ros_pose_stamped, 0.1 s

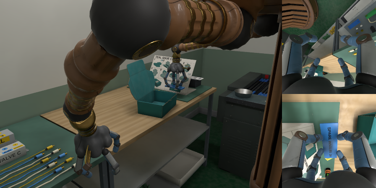R 740 -590 108, 0 0 -100, 71 70 0, 74, tips 0 -41 177, 46 3 177, 2 52 177, -38 -2 177. L 423 466 129, 14 -38 -92, 12 92 -36, 109, tips 0 64 179, 64 0 179, 0 -64 179, -65 0 179. Base. Camera -147 939 642, 59 -73 -33, -78 -62 -1
right_pose: {position: {x: 0.7395, y: -0.5898, z: 0.1081}, orientation: {x: 0.387, y: 0.922, z: 0.001, w: 0.001}}
right_gripper: {position: 0.0736}
right_thumb: {thumb_x: 0.0000, thumb_y: -0.0408, thumb_z: 0.1770}
right_index: {index_x: 0.0464, index_y: 0.0027, index_z: 0.1774}
right_middle: {middle_x: 0.0018, middle_y: 0.0524, middle_z: 0.1772}
right_ring: {ring_x: -0.0377, ring_y: -0.0023, ring_z: 0.1768}
left_pose: {position: {x: 0.4232, y: 0.4662, z: 0.1289}, orientation: {x: 0.044, y: 0.978, z: -0.190, w: 0.079}}
left_gripper: {position: 0.1089}
left_thumb: {thumb_x: 0.0000, thumb_y: 0.0643, thumb_z: 0.1791}
left_index: {index_x: 0.0642, index_y: -0.0001, index_z: 0.1789}
left_middle: {middle_x: 0.0000, middle_y: -0.0642, middle_z: 0.1790}
left_ring: {ring_x: -0.0646, ring_y: 0.0002, ring_z: 0.1788}
base: {forward: 0.0000, left: 0.0000, turn_left: 0.000}

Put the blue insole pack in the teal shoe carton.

right_pose: {position: {x: 0.7383, y: -0.5899, z: 0.1093}, orientation: {x: 0.386, y: 0.922, z: 0.000, w: 0.001}}
right_gripper: {position: 0.0588}
right_thumb: {thumb_x: 0.0000, thumb_y: -0.0380, thumb_z: 0.1757}
right_index: {index_x: 0.0392, index_y: 0.0000, index_z: 0.1752}
right_middle: {middle_x: -0.0003, middle_y: 0.0483, middle_z: 0.1764}
right_ring: {ring_x: -0.0307, ring_y: 0.0002, ring_z: 0.1743}
left_pose: {position: {x: 0.4231, y: 0.4663, z: 0.1288}, orientation: {x: 0.044, y: 0.978, z: -0.190, w: 0.079}}
left_gripper: {position: 0.1095}
left_thumb: {thumb_x: 0.0000, thumb_y: 0.0646, thumb_z: 0.1791}
left_index: {index_x: 0.0646, index_y: -0.0001, index_z: 0.1790}
left_middle: {middle_x: 0.0000, middle_y: -0.0646, middle_z: 0.1790}
left_ring: {ring_x: -0.0650, ring_y: 0.0002, ring_z: 0.1788}
